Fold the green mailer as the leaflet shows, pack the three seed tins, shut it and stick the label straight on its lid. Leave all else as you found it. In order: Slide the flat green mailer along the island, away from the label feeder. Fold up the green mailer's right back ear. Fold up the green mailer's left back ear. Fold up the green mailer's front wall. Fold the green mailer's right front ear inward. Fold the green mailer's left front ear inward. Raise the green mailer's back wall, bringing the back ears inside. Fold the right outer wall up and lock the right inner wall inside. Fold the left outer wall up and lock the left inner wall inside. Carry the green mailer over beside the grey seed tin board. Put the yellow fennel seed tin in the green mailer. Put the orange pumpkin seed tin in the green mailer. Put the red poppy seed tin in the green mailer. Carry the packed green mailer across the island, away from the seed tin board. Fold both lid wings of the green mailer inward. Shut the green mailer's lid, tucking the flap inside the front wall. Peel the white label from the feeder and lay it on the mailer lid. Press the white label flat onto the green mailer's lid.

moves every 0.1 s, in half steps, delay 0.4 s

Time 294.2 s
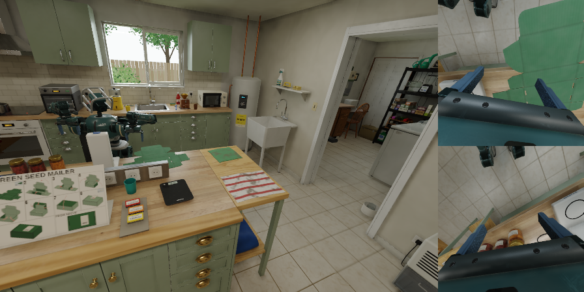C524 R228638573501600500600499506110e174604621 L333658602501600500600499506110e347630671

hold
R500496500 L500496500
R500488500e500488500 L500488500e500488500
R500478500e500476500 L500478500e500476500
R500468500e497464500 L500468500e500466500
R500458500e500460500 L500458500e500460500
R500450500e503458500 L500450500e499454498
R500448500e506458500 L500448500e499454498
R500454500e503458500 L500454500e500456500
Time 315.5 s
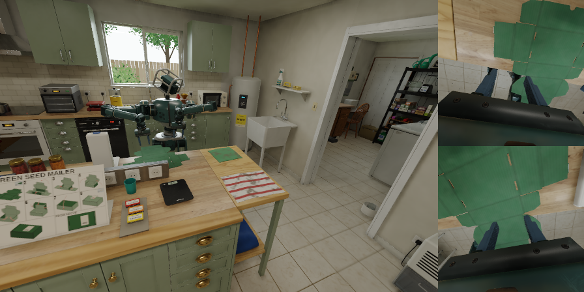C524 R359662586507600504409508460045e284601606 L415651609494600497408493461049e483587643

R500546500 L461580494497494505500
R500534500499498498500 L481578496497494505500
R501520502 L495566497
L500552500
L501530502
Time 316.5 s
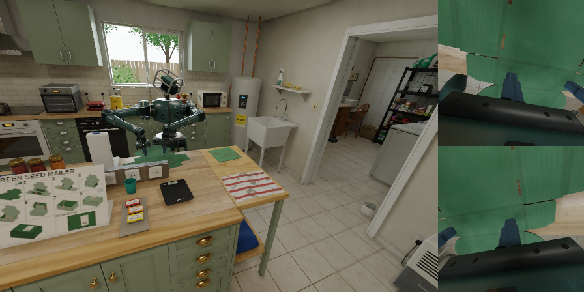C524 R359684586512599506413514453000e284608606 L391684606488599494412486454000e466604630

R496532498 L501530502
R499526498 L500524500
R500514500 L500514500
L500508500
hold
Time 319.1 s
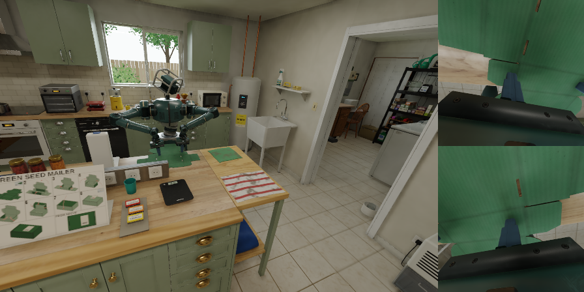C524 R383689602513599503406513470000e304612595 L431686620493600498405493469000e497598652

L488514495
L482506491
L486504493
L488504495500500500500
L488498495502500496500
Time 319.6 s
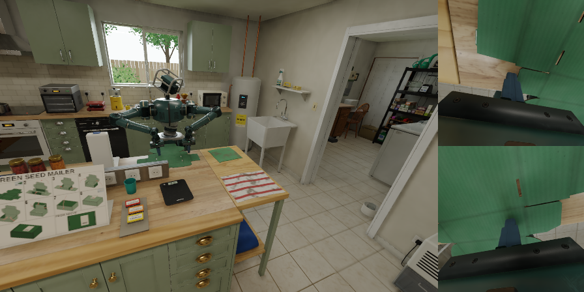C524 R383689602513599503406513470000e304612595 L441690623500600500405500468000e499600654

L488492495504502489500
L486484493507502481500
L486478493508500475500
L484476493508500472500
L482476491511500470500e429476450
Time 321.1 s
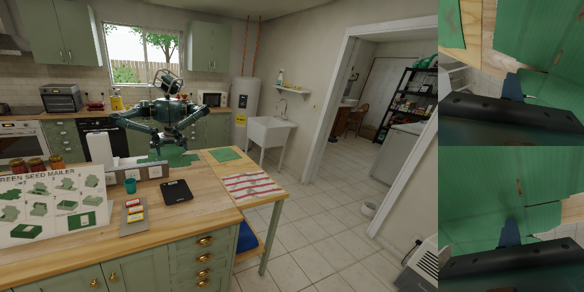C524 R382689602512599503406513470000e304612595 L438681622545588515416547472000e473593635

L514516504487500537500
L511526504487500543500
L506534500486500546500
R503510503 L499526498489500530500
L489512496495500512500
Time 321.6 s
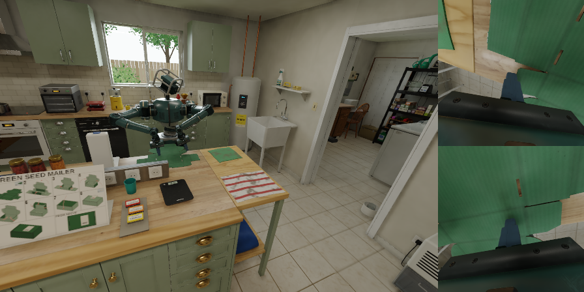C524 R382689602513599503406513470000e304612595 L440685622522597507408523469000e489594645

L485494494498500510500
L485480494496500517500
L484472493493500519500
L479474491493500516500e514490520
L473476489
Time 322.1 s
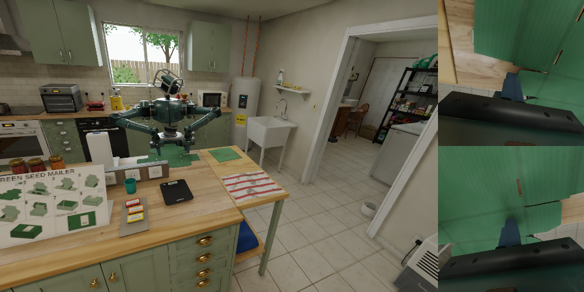C524 R383689602513599503406513470000e304612595 L440689622499600500405499468000e500600655

L466478487
L456482485500500503500
L452488483
L452490483500500506500
L450494482498500507500
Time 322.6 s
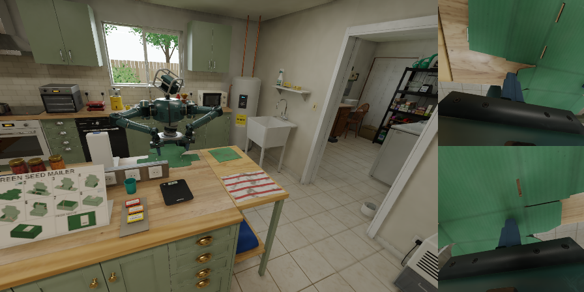C524 R382689602513599503406513470000e304611595 L436682621488599495406487469000e502597658

L450508482496500511500
L450518482495500512500
L459530485496500511500e481522477
L468536487498500510500e484522482
L481536493
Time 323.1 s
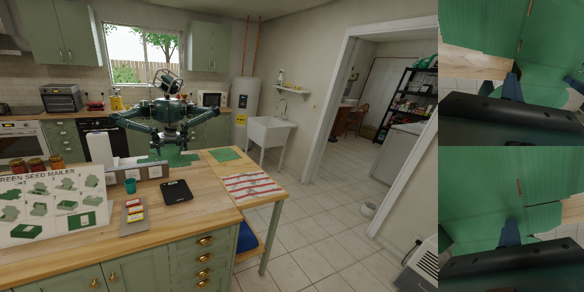C524 R382689602513599503406514470000e304612595 L423680617483598494406483469000e495599650

L490526495
L496516498
hold
hold
R468492490501500504500
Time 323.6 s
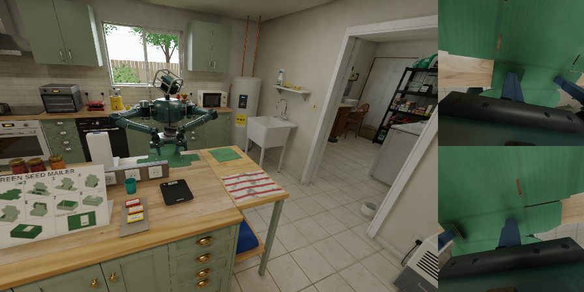C524 R382689602513599504406514470000e304612595 L414687614476597492408474470000e491604645

R434476477498498510500
R411478466496498511500
R405490465496498511500e433480536
R415508467498498513500
R433520473498498513500
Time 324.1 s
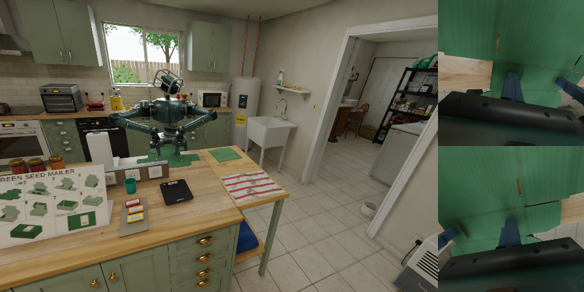C524 R378687600511599503405511470000e299610597 L414688614476597492408474470000e491604645

R463524484
R493520495
R513512502
R518506506
R514504504
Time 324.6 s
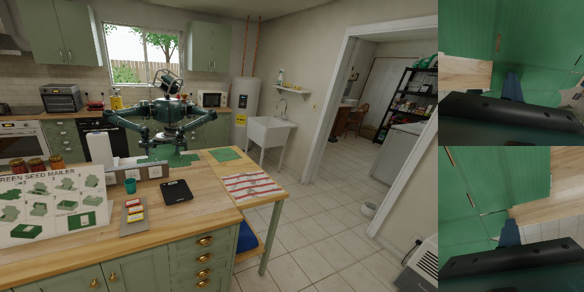C524 R357688593500600500405500468000e286608604 L414688614476597492408474470000e491604645

R510502502500500500500
R510498502497500505500
R510490502495500512500
R511484501493498519500
R513480502492498525500
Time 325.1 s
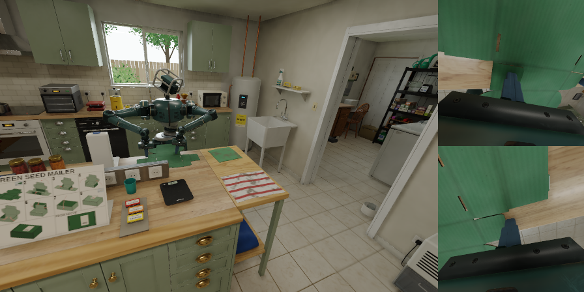C524 R358689593499600499405498468000e289609602 L414688614476597492408475470000e491604645

R513478502490500529500
R515476503490500532500
R517476504489498533500e587476473
R518478503489498530500e583480480
R515486503493500519500 L499508498500500503500
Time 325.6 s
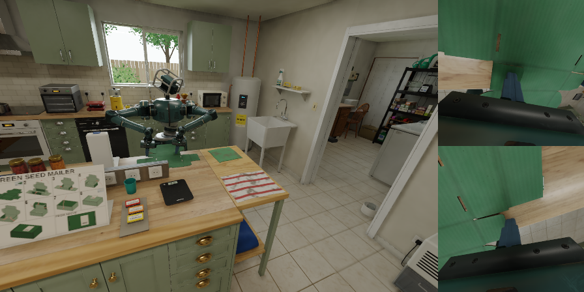C524 R358686593480598493407479469000e301606596 L414688614476597492408475470000e491604645

hold
hold
hold
R499508498506500482500
R492514496510500468500
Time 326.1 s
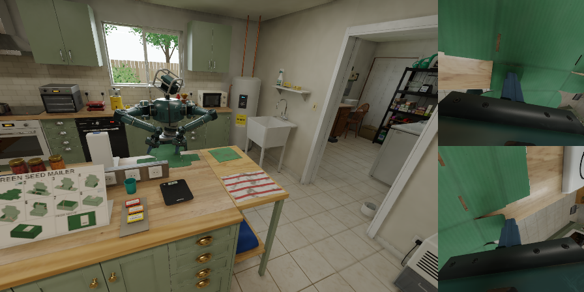C524 R360681594455588485417453472000e317602592 L414688614476597492408474470000e491604645

R488516495511500464500
R485516494511500464500
R489526496516500457500 L500508500
R494536500518500453500
R504528502510500468500
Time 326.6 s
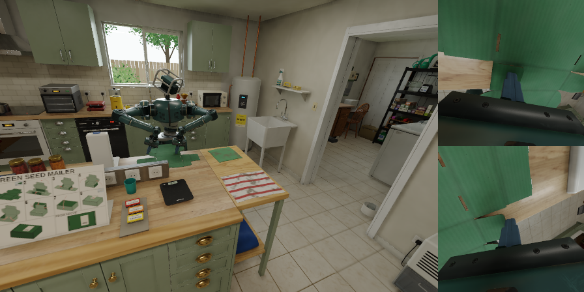C524 R359683593471595490410470470000e304604595 L414688614475597492408474470000e491604645

R513510502502500487500
R515492503502500490500
R514480504506500482500
R515474506507500481500
R521474506506500485500
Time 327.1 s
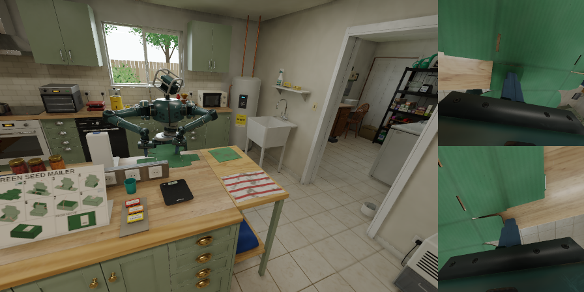C524 R358689593500600500405500468000e288609603 L414688614475597492408474470000e491604645

R528478508
R533480511502500496500e518486487
R544482515
R551488517
R550490515500500497500
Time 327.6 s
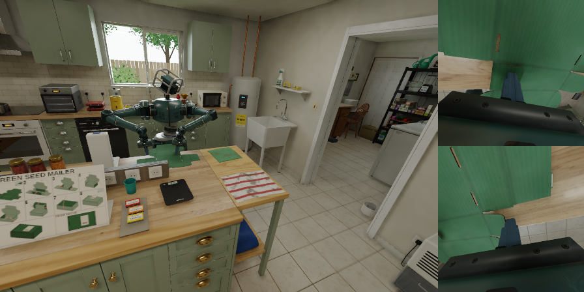C524 R361683594512599504406513468000e283609606 L414688614476597492408474470000e491604645

R550496515502500493500
R551508517504500489500
R548520517505500488500
R540530513505500488500
R531536508502500490500
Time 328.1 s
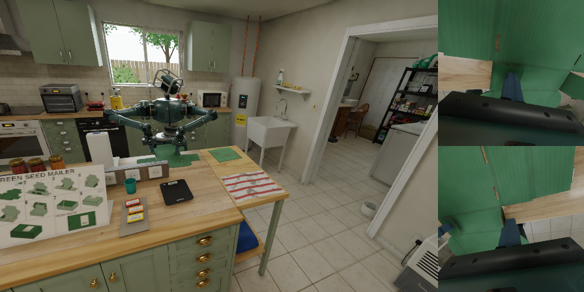C524 R372679598515599504406515468000e292607600 L414688614475597492408474470000e491604645

R519532504500500494500
R510526502
R504516502
hold
hold
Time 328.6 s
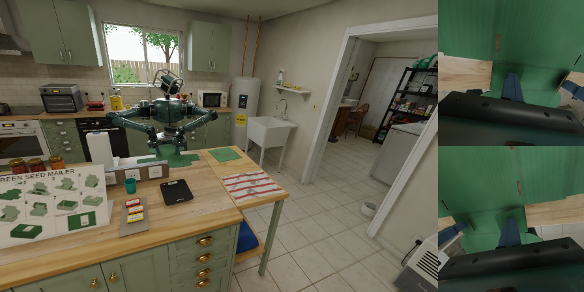C524 R383686601524597507408525469000e298612597 L414688614475597492408474470000e491604645

R505492493511528501540e502490499 L500510500498500507500
R510478484523556502540 L500510500494500515500
R518478472528578502540 L500510500494500518500
R528486468531590503540 L500512500494498518500
R543494482532594504540 L500512500496498517500
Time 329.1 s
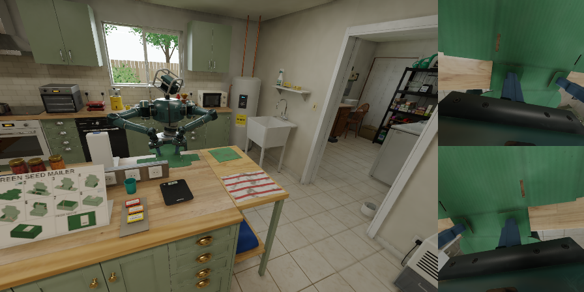C524 R384687601524597508408526471000e298612597 L414688614475596491408474470000e492605646

R551498501532594504540e534504487 L500514500496500517500
R553502516534594503540e532504488
R547504518532590504540 L500514500500500503500
R538506517528576502540
R533510514520556502533 L506510498502498499500
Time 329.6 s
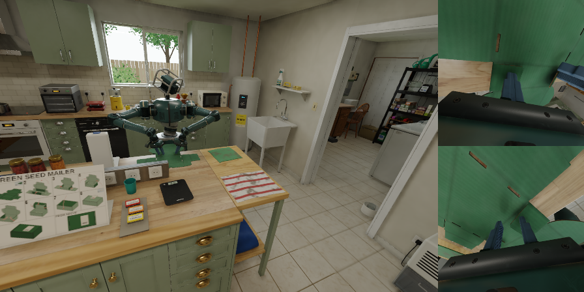C524 R393683597532594514421518558049e303613595 L414687614458590485415456472000e499609653

R521516509511530501500 L534490487504492499500
R508520504 L568470469507480496500
R503522500 L580464437510462494500e517468523
R501522502 L573474410515444493500e495472494
L551482386516436491500e468480459
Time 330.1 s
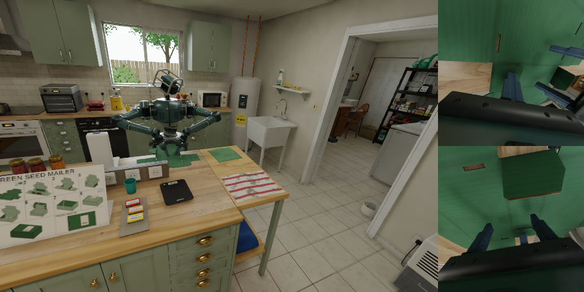C524 R402685601538591513467500594094e309616593 L416687613457589485416455470000e501609655

R497514500 L530484372518434490500e442482434
L514484368518434490500
L505486373518434490500
L500492382516436491500
L495502392516438491500
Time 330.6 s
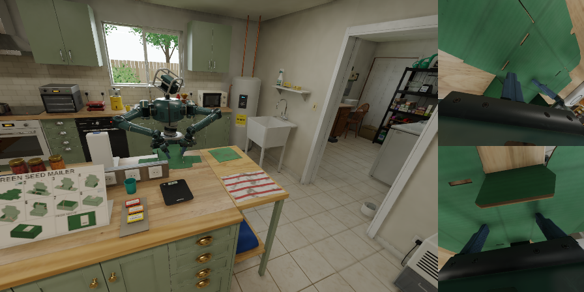C524 R403688601539591513468501595099e310617593 L432680591470593480436465432000e496603650

L487518414515438490500
L480536433515438490500
L476546460516436491500
L478548480516438491500
L486532493512458492500
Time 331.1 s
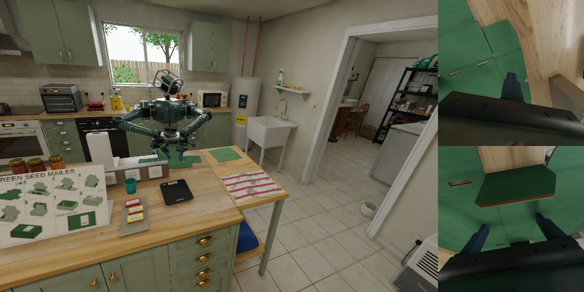C524 R403688601539591513468501595099e309617593 L432679558491598485490484402000e470606631

L493514498505482496500
hold
hold
hold
hold
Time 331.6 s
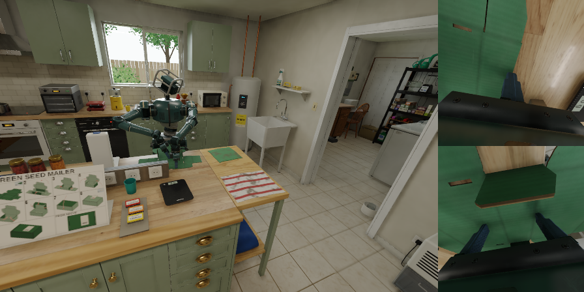C524 R403688601539591513468501595099e309617594 L427688552501600496532495405000e447616625

hold
L502502496
hold
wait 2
R488514510500494503500
R477514519500490503500 L500502500
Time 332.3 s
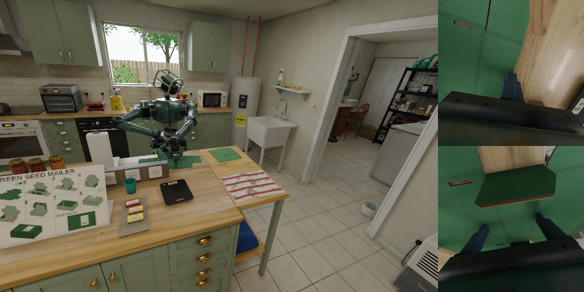C524 R403688601539591513468501595099e309617594 L427688552502600495532495405000e446616625

R469514526501486502500
R468514524501486502500
R477514517
hold
R494514505
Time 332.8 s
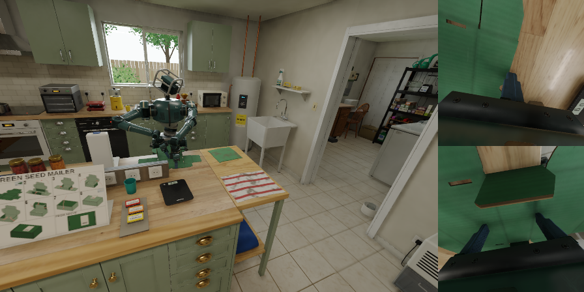C524 R400688603539591515463501593100e307617594 L427688552501600495532495405000e447616625

hold
L500502500
L500510506500502500500
L499518511500504500500
L497514515
L493506519
L493506516
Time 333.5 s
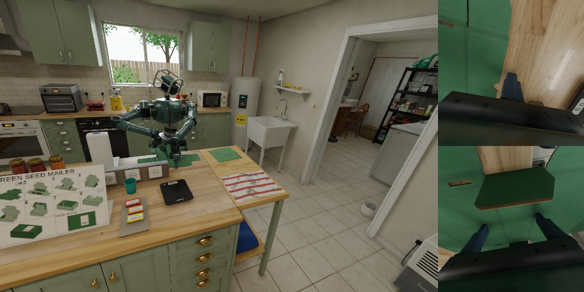C524 R398688605539591516460501592100e305617595 L427689553501600495531495405000e448616625

L495504510500500500500
L497498505494500500500
L495490504487502503500
L495480504480502504500
L495476507474502504500
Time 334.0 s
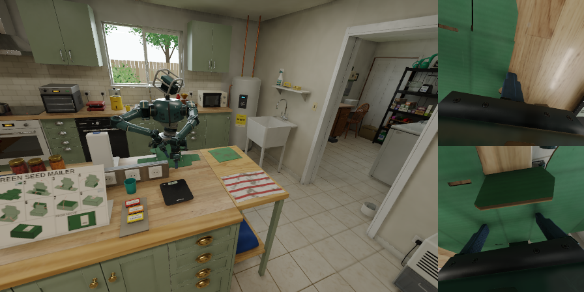C524 R398688605538591516460501592100e305617595 L427690555502600494530493405000e453614626

L494474508469502503500
L493472511466504503500
L492472515464506504500
L490474516468506506500e543470523
L490484513483506504500e531492515
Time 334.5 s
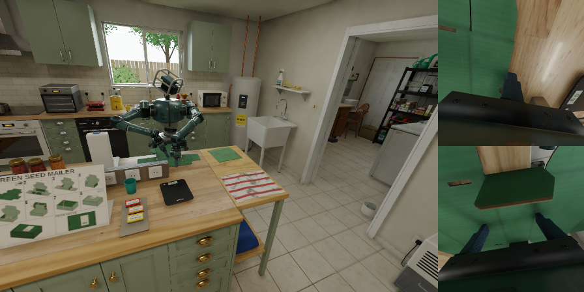C524 R398688606538591516459501591100e305617595 L427685556501596472529473408000e465604630

hold
L492502506501502502500
hold
hold
L496508495514498501500
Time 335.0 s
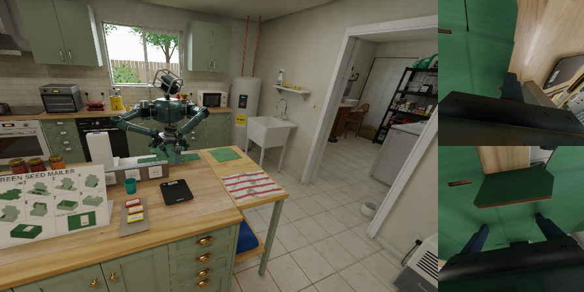C524 R398688606538591515459502591099e305617595 L426680558498587451527453416000e474598634

L501516489527496501500
L504518483533494501500
L507520481533494498500
L504526486534496497500
L500530494536498499500
